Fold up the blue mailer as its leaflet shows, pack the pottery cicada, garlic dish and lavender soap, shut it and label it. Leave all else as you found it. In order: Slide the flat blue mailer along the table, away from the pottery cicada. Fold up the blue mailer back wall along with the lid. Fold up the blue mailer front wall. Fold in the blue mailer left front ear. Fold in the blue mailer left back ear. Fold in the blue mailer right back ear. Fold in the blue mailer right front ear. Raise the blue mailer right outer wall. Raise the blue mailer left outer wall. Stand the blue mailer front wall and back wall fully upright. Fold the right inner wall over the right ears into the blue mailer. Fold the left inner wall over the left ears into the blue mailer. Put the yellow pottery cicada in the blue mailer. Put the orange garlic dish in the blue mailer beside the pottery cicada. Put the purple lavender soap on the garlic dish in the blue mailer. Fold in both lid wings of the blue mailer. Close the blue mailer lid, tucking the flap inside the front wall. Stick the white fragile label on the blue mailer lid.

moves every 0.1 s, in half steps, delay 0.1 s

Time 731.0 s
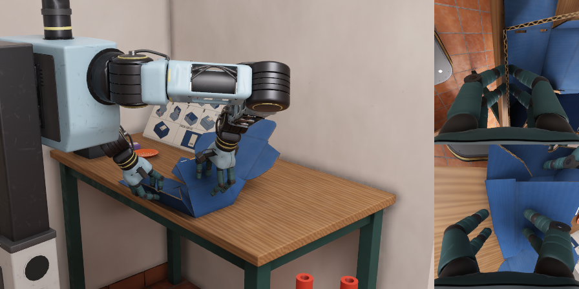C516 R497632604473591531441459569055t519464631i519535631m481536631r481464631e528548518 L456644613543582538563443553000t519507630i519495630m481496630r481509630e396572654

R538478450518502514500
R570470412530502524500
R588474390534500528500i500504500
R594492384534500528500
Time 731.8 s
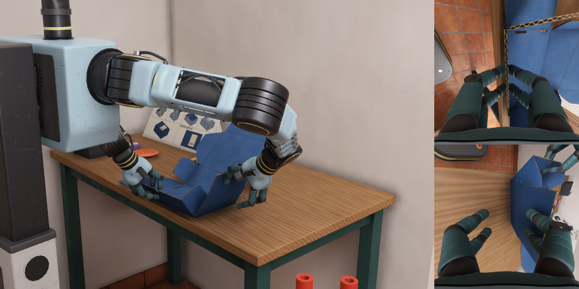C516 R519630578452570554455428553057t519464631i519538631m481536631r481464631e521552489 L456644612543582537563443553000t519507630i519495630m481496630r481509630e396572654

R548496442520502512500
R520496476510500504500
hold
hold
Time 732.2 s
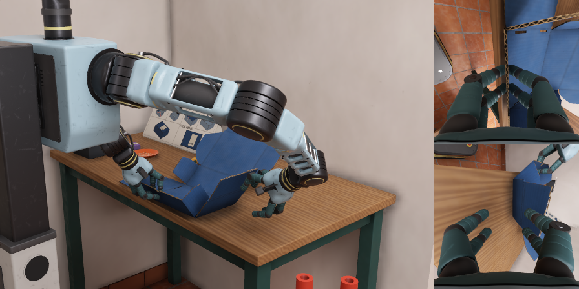C516 R527630568448559562462419545056t519464631i519536631m481536631r481464631e519553484 L456644612543582537563443553000t519507630i519495630m481496630r481509630e396572654

hold
R484448522480492482500t500506500i500494500m500494500r500506500 Lt500482491i500525483m500527481r500475485
R472398546460482464500t500512500i500488500m500488500r500512500 L496500502500496498500t500494497i500509495m500510495r500491496
R464366566448476448500t500512500i500488500m500488500r500512500 L494498504t500501500i500499500m500499500r500501500
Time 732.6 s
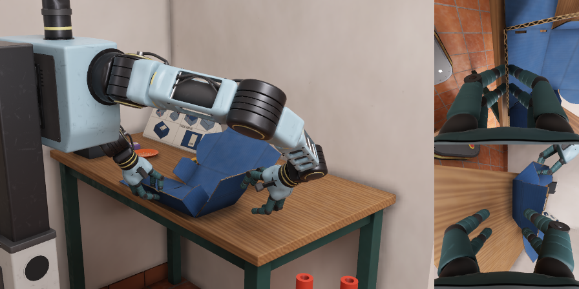C516 R526626570448564557457423548051t519467631i519534631m481534631r481467631e519553484 L456644612543582537563443553000t519507630i519494630m481496630r481509630e396572654

R458370572448472442500t500503500i500494499m500495500r500506499e530460554 L492498504500494498500t500503500i500497500m500497500r500503500
R444404572460460440500t500511497i500481495m500482495r500518495e538464582 L494498504500494498500t500505500i500495500m500496500r500505500
R426444570474444446500t500503499i500494498m500495499r500506499e540466604 L492494500t500517500i500481500m500480500r500518500e500500500
R406484568484428452500t500512497i500483495m500483495r500516495 L474464486502496500500t500518500m500478500e498496504
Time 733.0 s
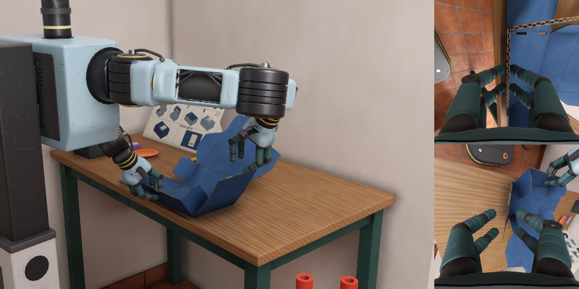C516 R519608581466590527427457553023t519479630i519519629m481520629r481481629e522546490 L455643613543582539560442555006t519512631i519490630m481492631r481513630e395572654

R390508568492418458500t500497502i500506502m500505502r500494502 L456428476498496502500t500512500m500484500r500511500
R380520568494414460500 L454410494486490506500r500504500
R378526566496412460500i500510503 L462414526472480512500i500497500
R376528562498414460500 L480428574452466522500
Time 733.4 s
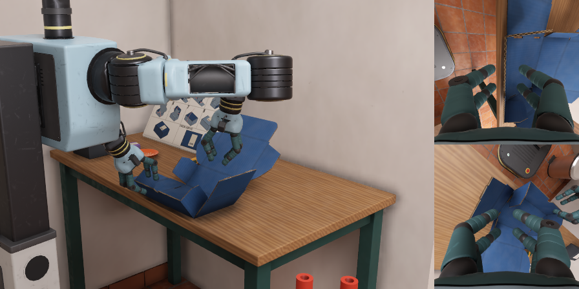C516 R501609593483598509403482513025t519478631i519519630m481520630r481480630e527542511 L449633611539584537559446560037t519527631i519474631m481473631r481527630e394570655

R378532554502416458500 L492440612438456528500
R376538534508424452500 L500448634426450526500
R376548512516430444500 L496454638424446518500
R374556484526440436500e438500638 L486468636424440506500
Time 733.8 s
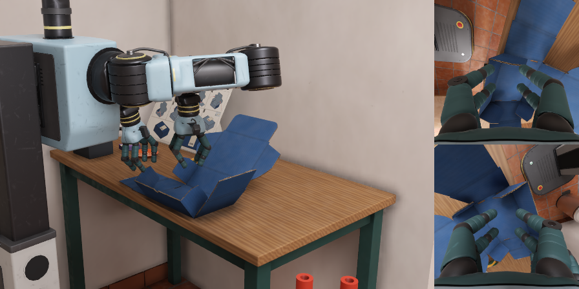C516 R481615601506600506406508466029t519477631i519522631m481522631r481478631e525541536 L447624629519598511546481587038t519527631i519473631m481473631r481527631e375559663

R378564466534446434500 L472486632428434498500
R394566464536454440500 L462502630432430492500
R418568472534462452500 L456510628434428490500
R462568492524476470500 L454522622432428490500
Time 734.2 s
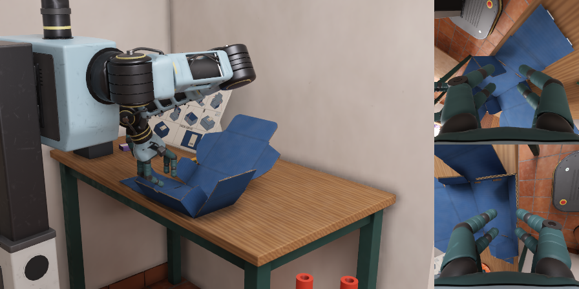C516 R463626597537588530432548445029t519477631i519523631m481522631r481477631e511544561 L442621651522595477510522597038t519527631i519473631m481473631r481527631e357556662

R504570508 L454532614430432490500
R532570520e496522502 L454548602426438490500
R542568522 L454562590424444492500
R530548516 L454572576426450492500
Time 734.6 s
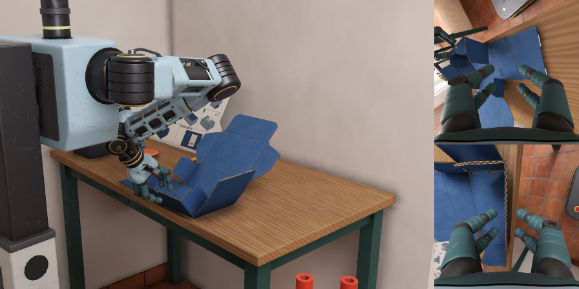C516 R463638599543581540441558444029t519477631i519523631m481522631r481477631e503552569 L435627670541577451477561576038t519527631i519473631m481473631r481527631e350560659

R516524506 L456574566428456492500
L464560546444464492500
L480536522466478494500
L492514504
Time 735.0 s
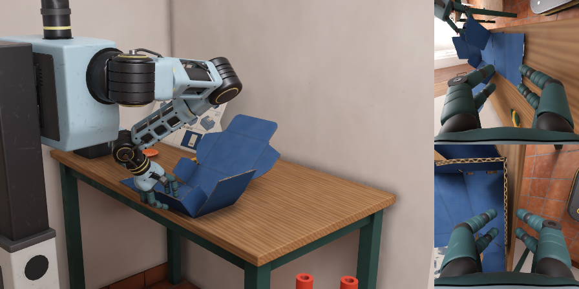C516 R466643601542581540441558444029t519477631i519523631m481522631r481477631e503553568 L428638681558552437467585540038t519527631i519473631m481473631r481527631e360572658

hold
hold
hold
hold
hold
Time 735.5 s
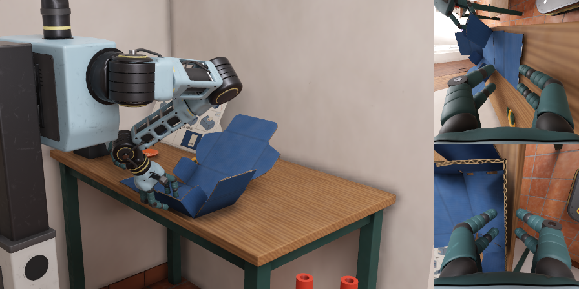C516 R466643601542581540441558444029t519477631i519523631m481522631r481477631e503553568 L427639682560549437466587536038t519527631i519473631m481473631r481527631e363574657

L502496494
hold
hold
hold
hold
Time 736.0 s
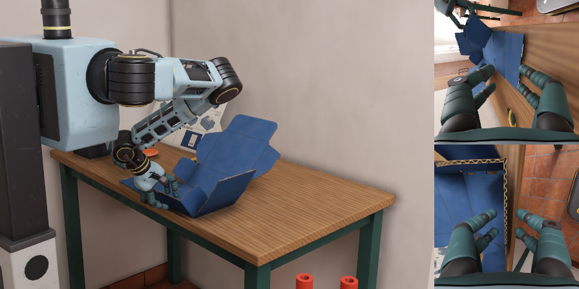C516 R466643601542581540441558444029t519477631i519523631m481522631r481477631e503553568 L428639681560549437466587536038t519527631i519473631m481473631r481527631e363574657

Rt500505500i500495500m500496500r500504500
hold
Rt500505500i500495500m500496500r500504500
Rt500505500i500495500m500496500r500504500
Rt500505500i500495500m500496500r500504500
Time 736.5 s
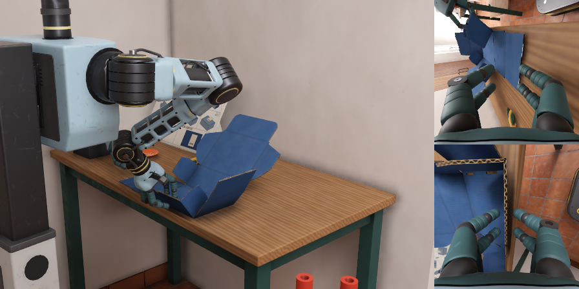C516 R466643601542581540441558444019t519482631i519518631m481519631r481481631e503553568 L428639681560549437466587536038t519527631i519473631m481473631r481527631e363574657

Rt500505500i500495500m500496500r500504500
Rt500505500i500495500m500496500r500504500
Rt500505500i500495500m500496500r500504500
Rt500505500i500495500m500496500r500504500
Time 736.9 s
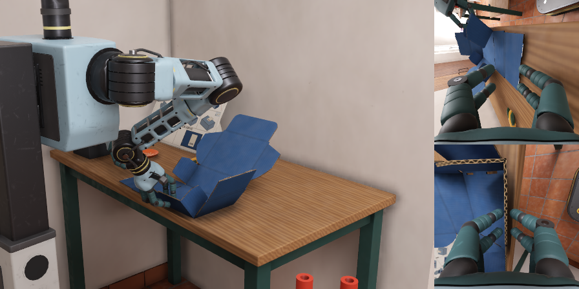C516 R466643601542581540441558444007t519489631i519512631m481514631r481486631e503553568 L428639681560549437466587536038t519527631i519473631m481473631r481527631e363574657

Rt500506500i500495500m500496500r500504500
Rt500500499i500495500m500496500r500504500
Ri500500499m500496500r500504500
Rt500499499i500500499m500496500r500504500
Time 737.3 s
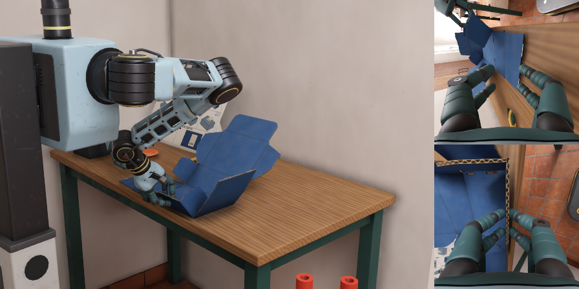C516 R466643601542581540441558444001t519491631i519508632m481510631r481490631e503553568 L428639681560549437466587536038t519527631i519473631m481473631r481527631e363574657

Rm500496500r500504500
Rt500503499i500494498m500495498r500505498
R502498498t500513494i500479489m500481489r500519489
Rt500521488i500468479m500469478r500531478
Rt500522486i500466475m500466475r500534474
R506494494506498506500
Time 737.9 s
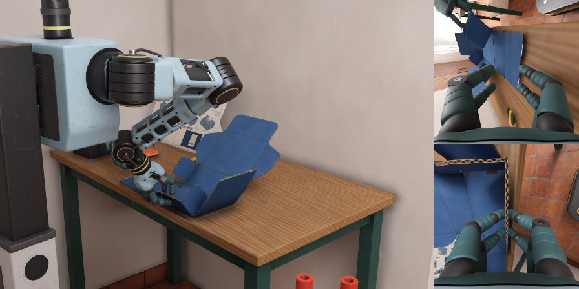C516 R466643601542581540441558444000t519493630i519506630m481506630r481493630e503553568 L428639681560549437466587536038t519527631i519473631m481473631r481527631e363574657

R514484488518498516500r500533476
R522474482528498524500
R528468480536498530500e564468432
R524472480530498526500e542456454 L510500488
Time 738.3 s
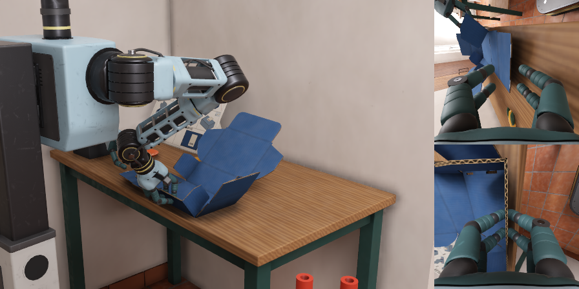C516 R468641600536581546437558448000t519494629i519506630m481506630r481494630e508551564 L428639681560549437466587536038t519527631i519473631m481473631r481527631e363574657

R514482488520500518500e520464478 L524502472
R504492494508500508500 L536504458
R500496498 L544506452500498500500
R496506502494500494500e496510506 L538504458
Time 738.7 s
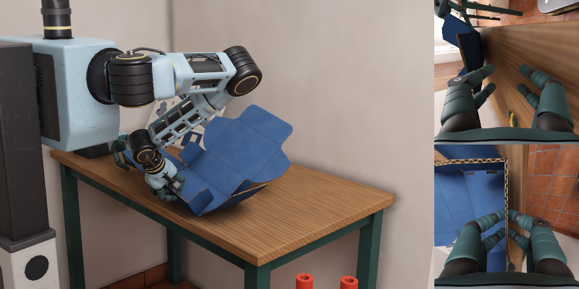C516 R470637598526578557430556456000t519494629i519506630m481506630r481494630e514546558 L431640678559550437466587536038t519527631i519473631m481473631r481527631e362574657

R492518508484500484500e482536518 L524502472
R488530514474500474500e468548534 L520484478504498504500
R484534520468500468500e454546548 L528460470512500512500
R484528516472500472500e450534548 L540436456520500518500
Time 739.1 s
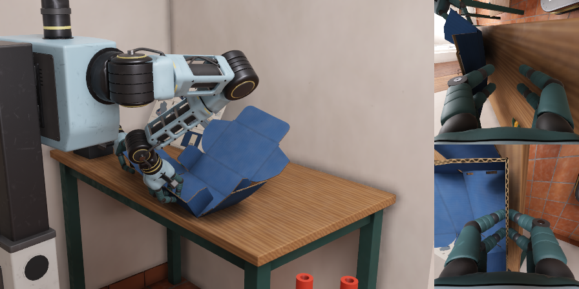C516 R470640599532580551434558451000t519494629i519506630m481506630r481494630e511550561 L436640673560550438465586536038t519527631i519473631m481473631r481527631e360574657

R490518508482500484500 L550428444524500522500
L558432434526500522500
L564446428524500522500i500499501e508458516
L568462424522500522500
